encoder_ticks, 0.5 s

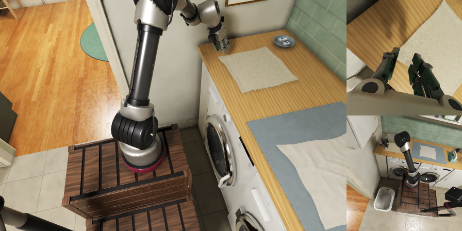R joints 37 30 101 -29 31 45, 720 -580 978, 13 -41 -90, -87 -49 10, 34. Camera -171 -160 1639, 61 -8 -79, -21 -98 -6
2470,2395,3194,1718,2400,2559,34

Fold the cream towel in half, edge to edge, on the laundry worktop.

2478,2418,3202,1617,2311,2748,34
